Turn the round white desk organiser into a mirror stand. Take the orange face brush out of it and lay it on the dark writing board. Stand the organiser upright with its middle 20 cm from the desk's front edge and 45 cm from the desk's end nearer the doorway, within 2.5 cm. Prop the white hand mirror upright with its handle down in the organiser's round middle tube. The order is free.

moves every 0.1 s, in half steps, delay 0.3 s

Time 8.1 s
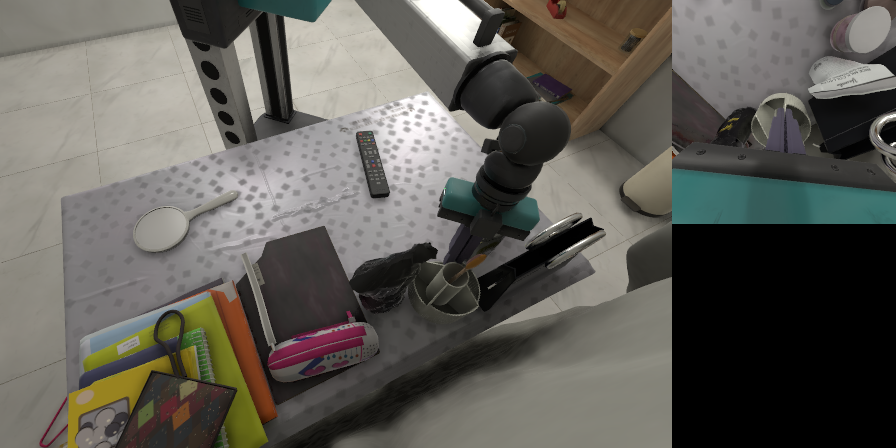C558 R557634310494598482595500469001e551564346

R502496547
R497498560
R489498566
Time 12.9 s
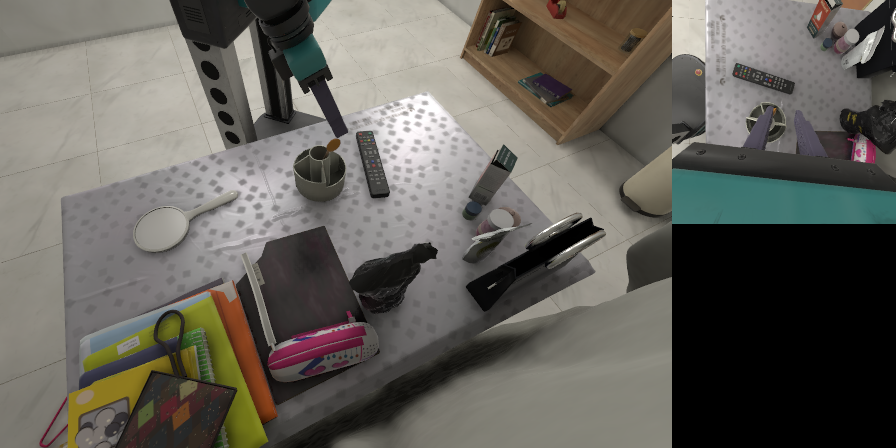C558 R503603366541591503527491404039e475542389

R479524513507516480500
R487514510505510487500
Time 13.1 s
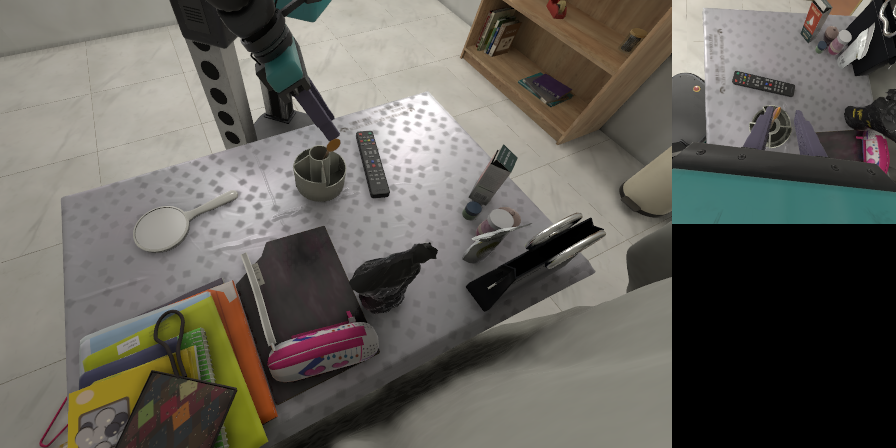C558 R500606368551586503518492402039e466548391

R493508505503506492500
hold
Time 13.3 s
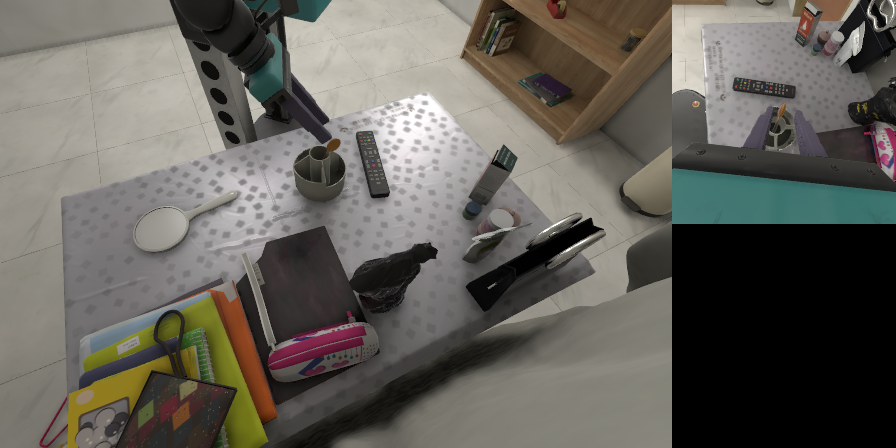C558 R498610370560580501509495401039e459555394

hold
hold
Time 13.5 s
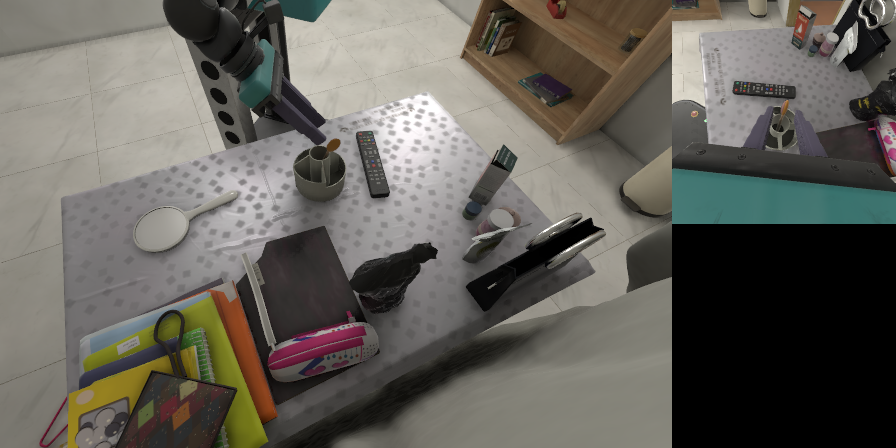C558 R496611371564577500505496400039e455558396

R508510499503504501500
R516520497505510502500
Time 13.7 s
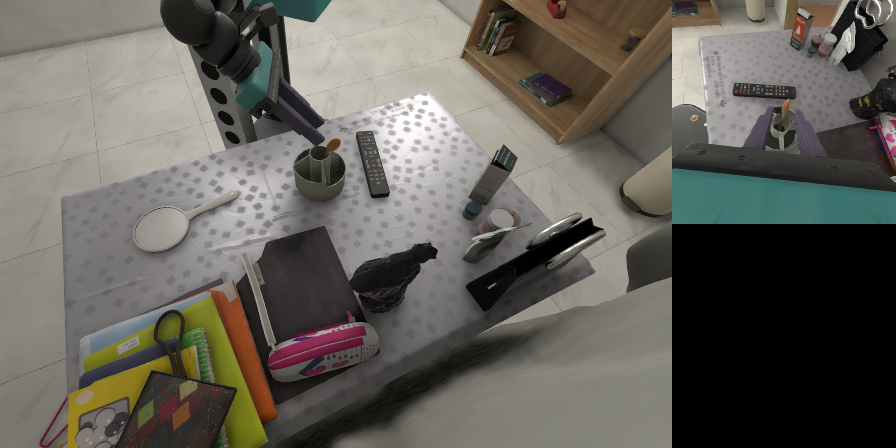C558 R496612371566575500503497400039e454559396

R526530495508512503500
R533536495507512501500
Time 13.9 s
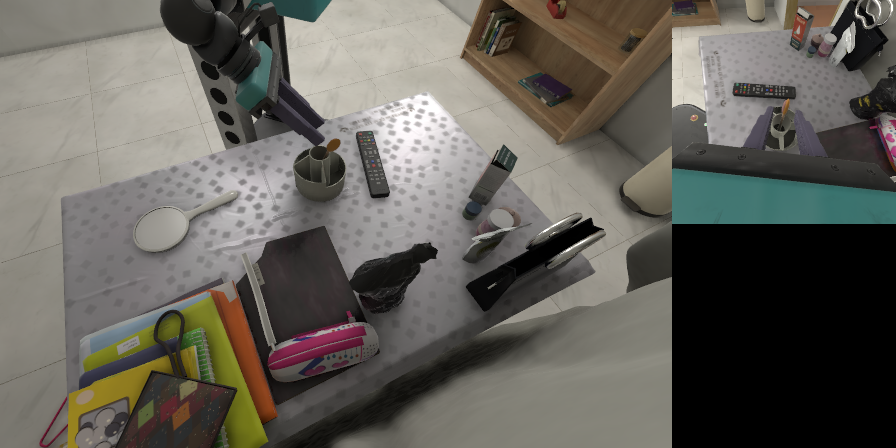C558 R496612371566575500503497400039e454559396

R531532496
R522524500
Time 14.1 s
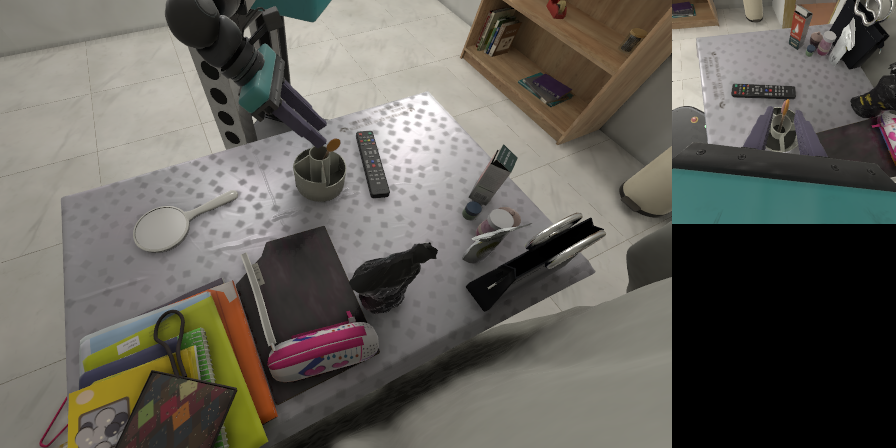C558 R497614371565576499500499400039e456560396

R511514500
R504504500501500502500
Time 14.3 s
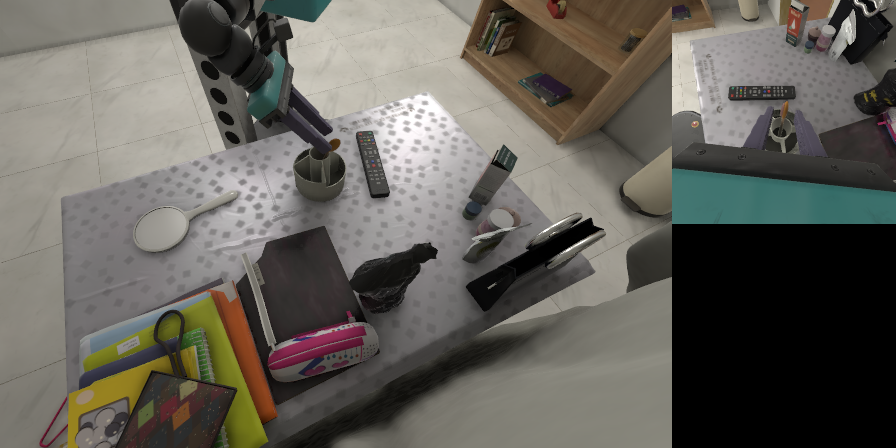C558 R500617371565576498496501400039e459563396

hold
R500500500500500500460
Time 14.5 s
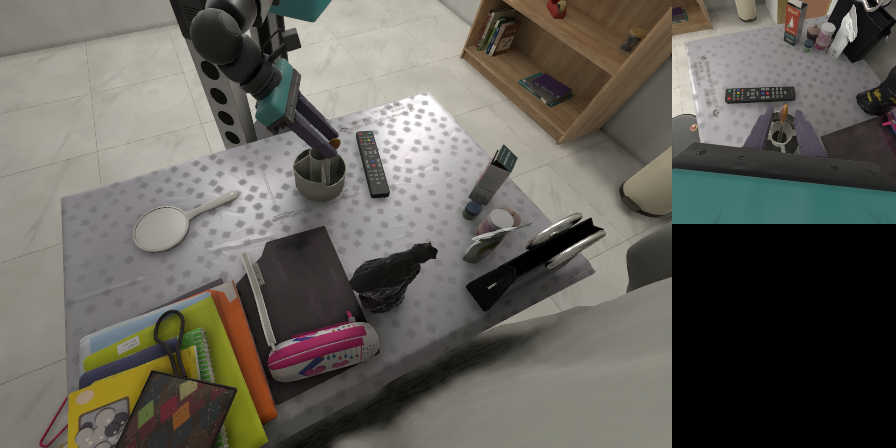C558 R503620370565576498495502400039e461566397

R500500500
hold
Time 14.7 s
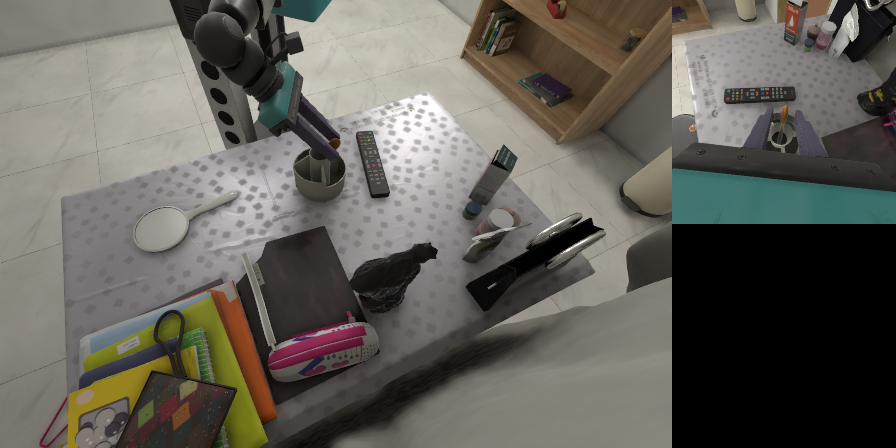C558 R503621370564576498495502400039e461566397

hold
hold
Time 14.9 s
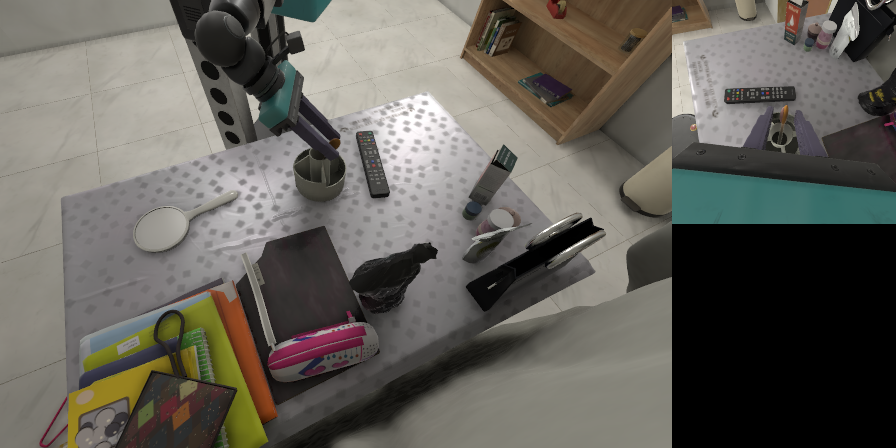C558 R503621371564577498495502400039e461566396

hold
R500498500
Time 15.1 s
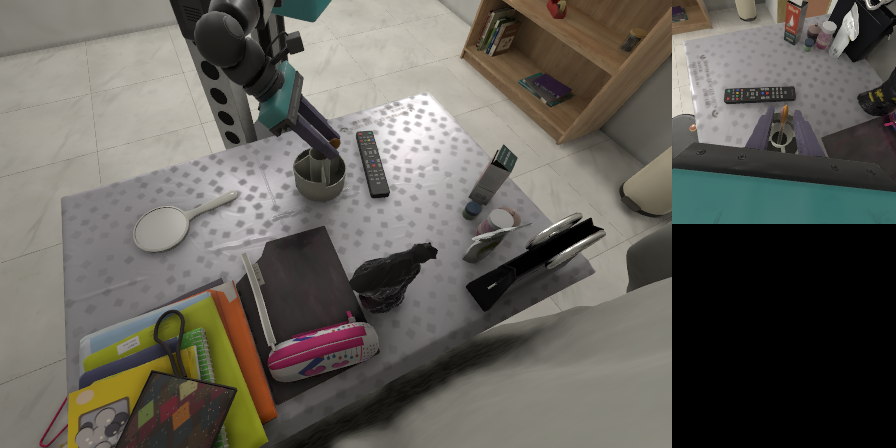C558 R503621370564576498495502400025e461566397

R502490499
R504480498
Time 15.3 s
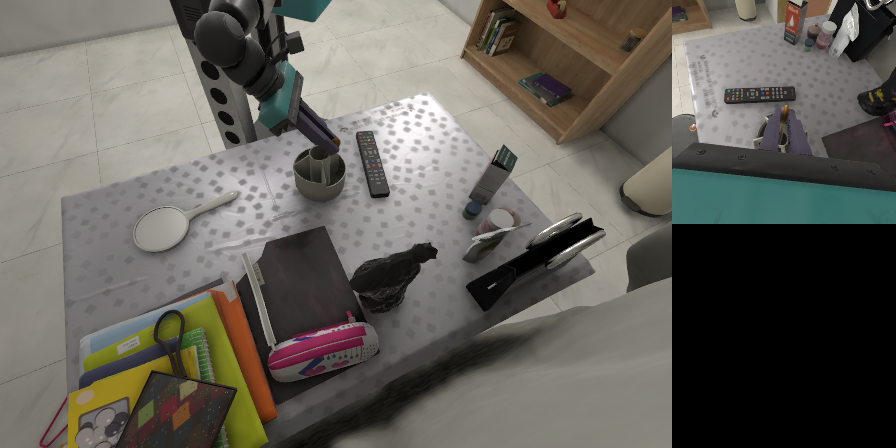C558 R503621370564576498495502400012e461566397

R506462500
R508442499
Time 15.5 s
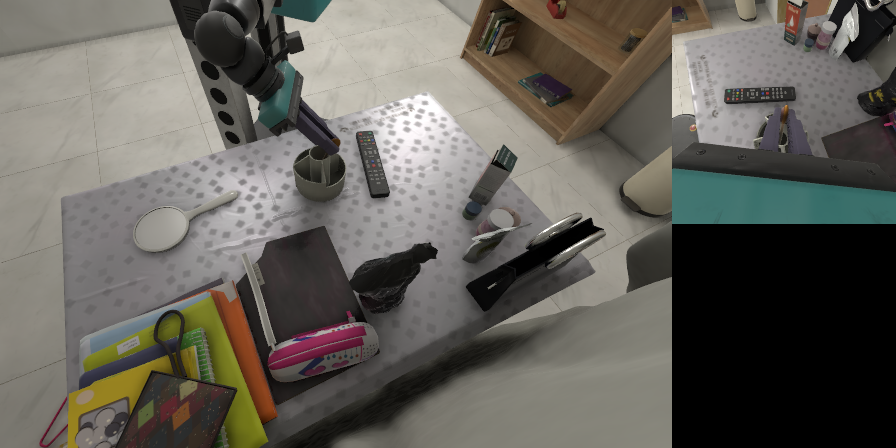C558 R503621370564576498495502400012e461566397

R510424498
R511414500
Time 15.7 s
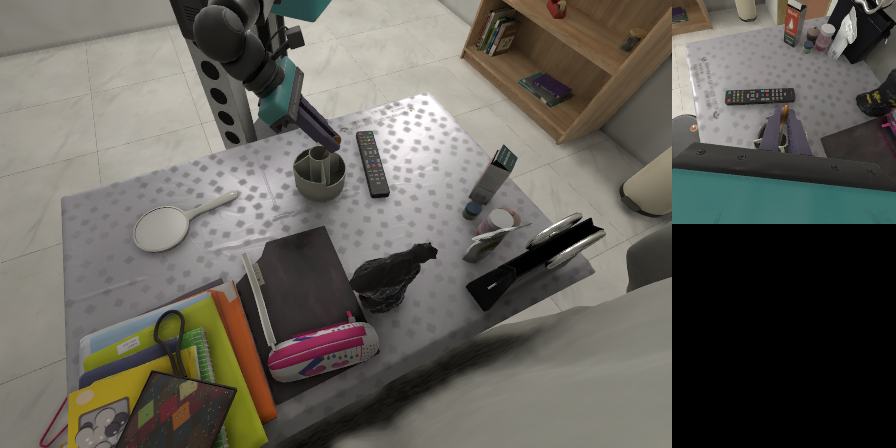C558 R504618370564577498495502400012e462564396

R511418500
R511432500
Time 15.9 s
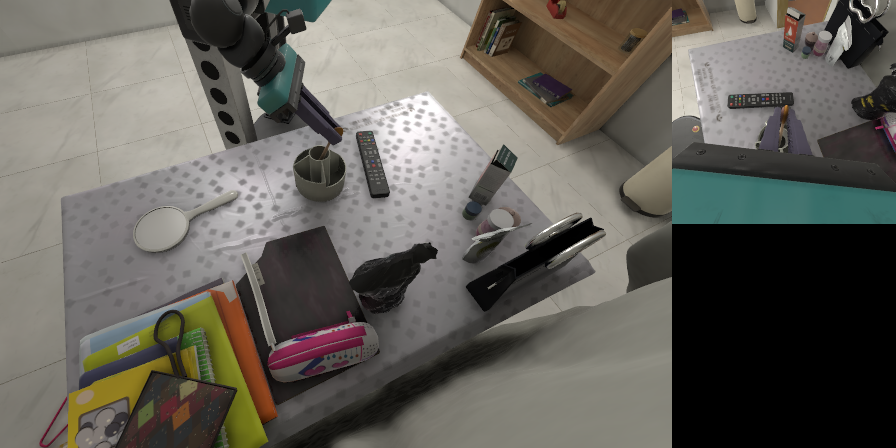C558 R505611370564577498495502400012e462559396

R508454499
R506472498
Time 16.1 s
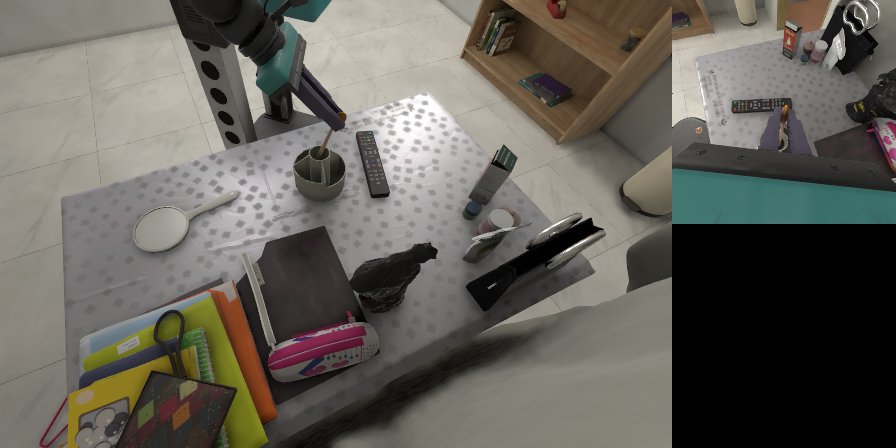C558 R506602370564577498495502400012e463552396

R502486499
hold
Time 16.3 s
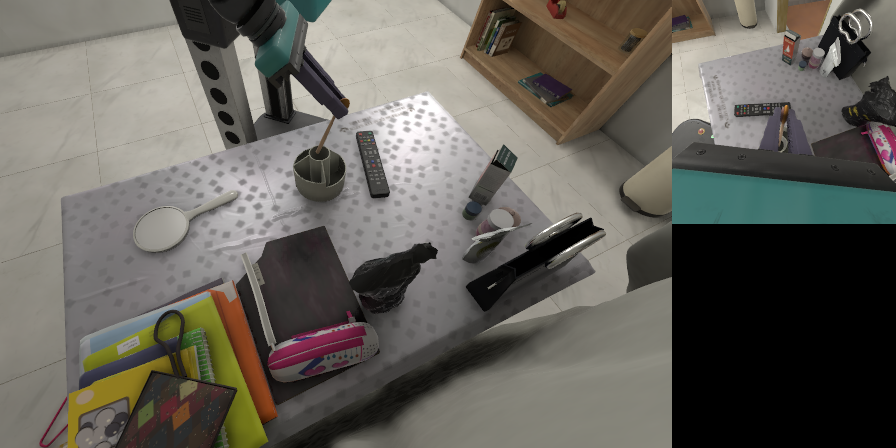C558 R507595370564577498495502400012e464546396

hold
hold
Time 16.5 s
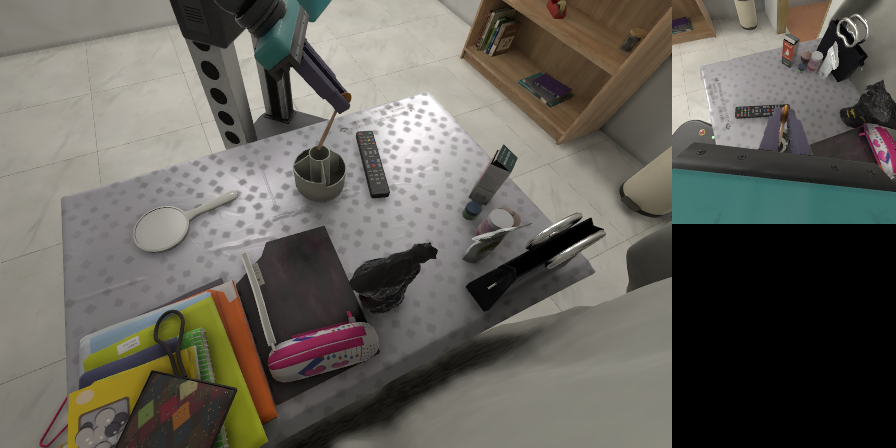C558 R507593370564577498495502400012e464543396

R499500498498496505500
R498502494496492510500
R495502489491486519500
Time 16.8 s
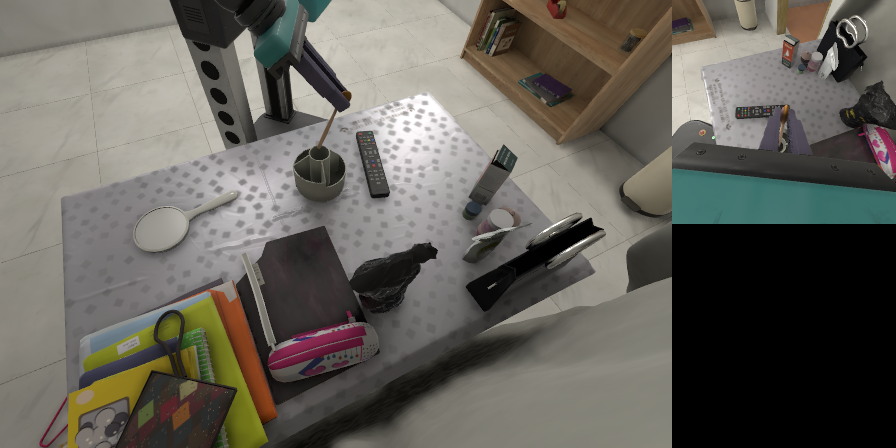C558 R507593370564576498495502400012e464543396

R494506485489482524500
R493514479486478530500
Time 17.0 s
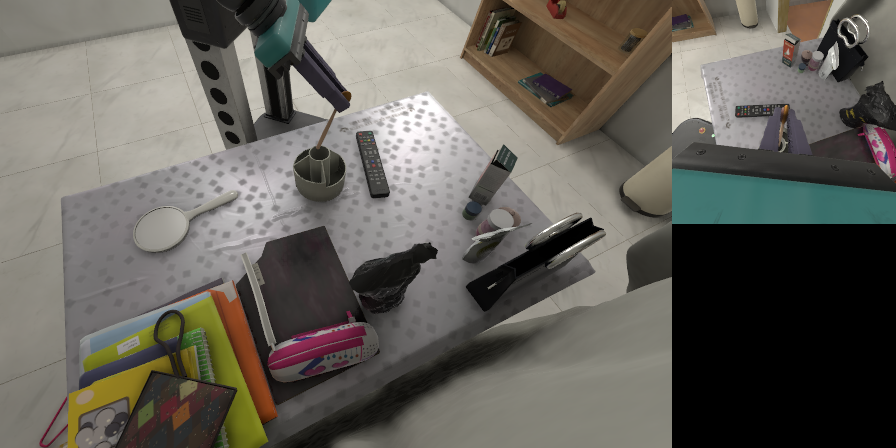C558 R507593370563578499497501400012e465542396

R493522473486478530500
R490532465486478530500
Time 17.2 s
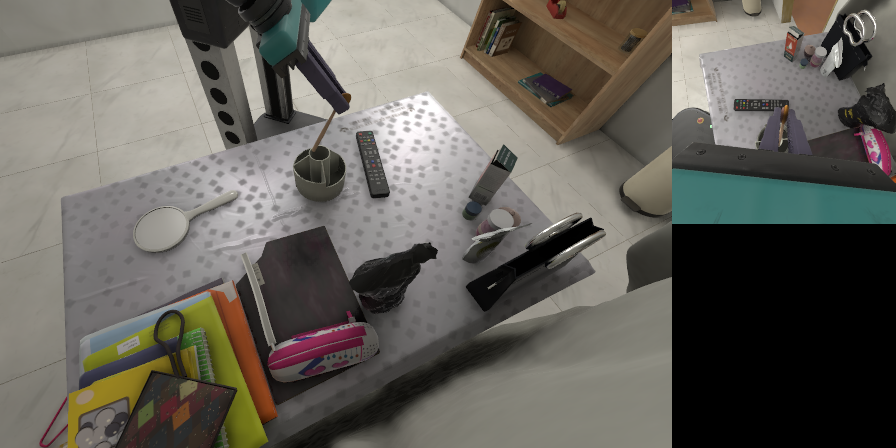C558 R506593368557582499502497400012e467540394

R488538462486478530500
R488544457486478530500
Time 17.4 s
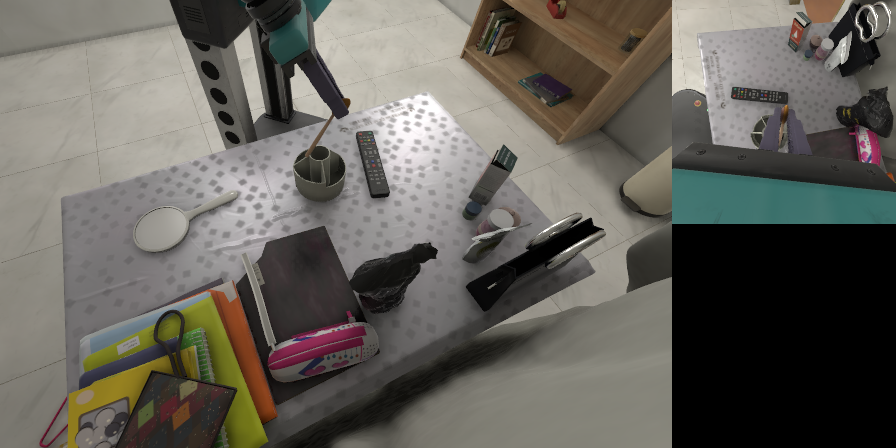C558 R506595366548588499511493401012e472538392

R490546455486478528500
R490550455486478528500
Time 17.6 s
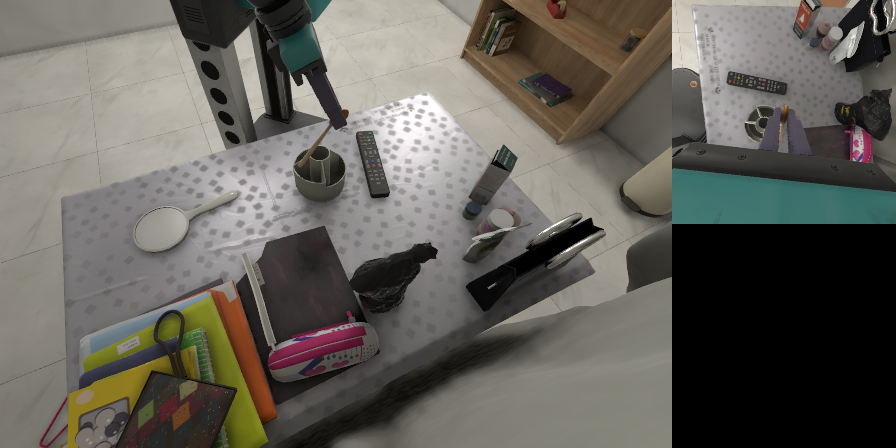C558 R504599362539592498520490402012e476538389

R489550453485478530500
R490552450485478530500
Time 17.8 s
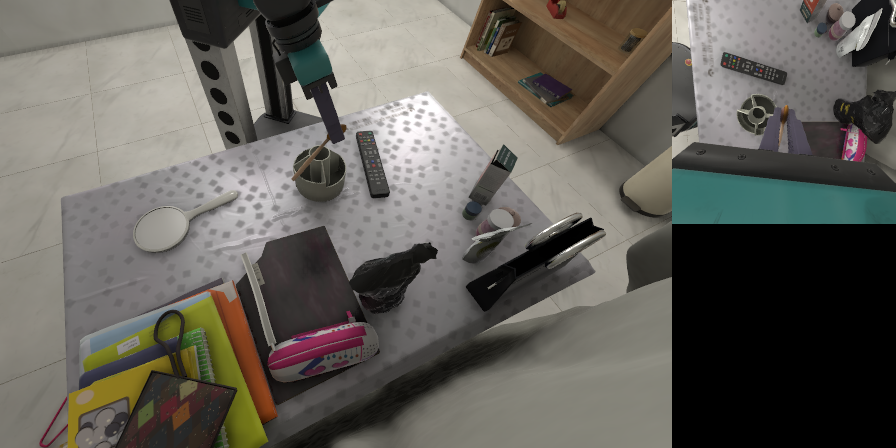C558 R503603358529596497529488405012e481539386

R489554448486478530500
R488554446486480528500
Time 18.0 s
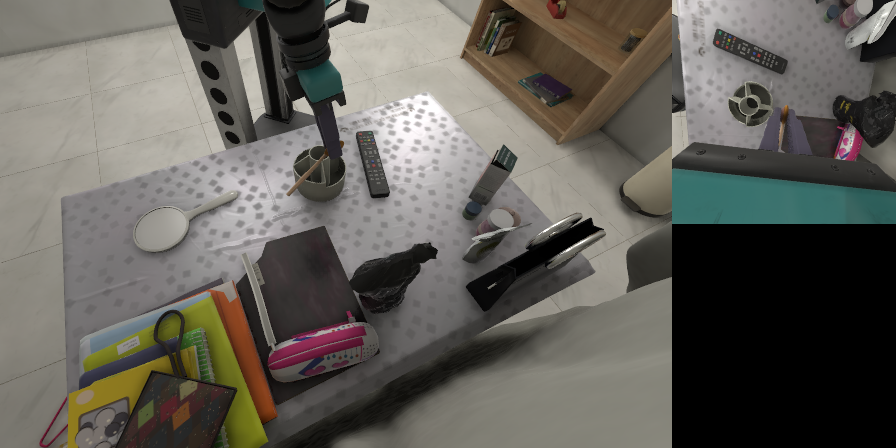C558 R502609353520598494538487408012e485542383

R488554446484480529500
R489552448484478529500
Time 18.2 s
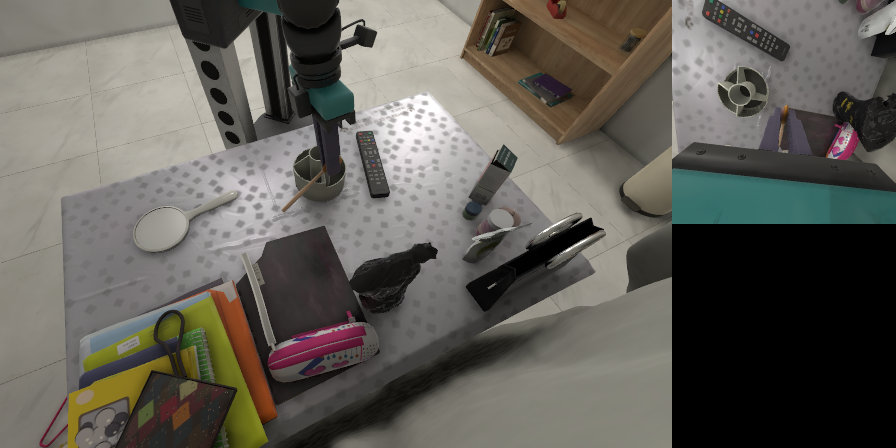C558 R501614348509599490547486413012e491546380

R489552448486478530500
R490552446486478530500
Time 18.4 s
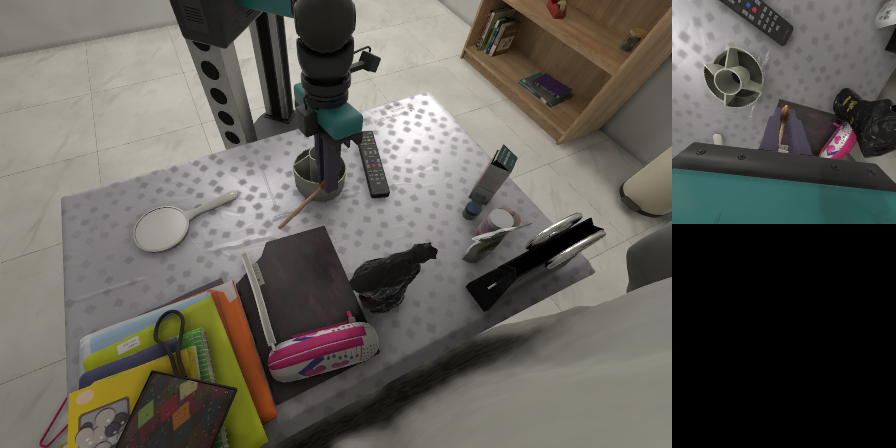C558 R500620342500599485554487417012e495551378

R490554446486478530500
R492558449486478528500
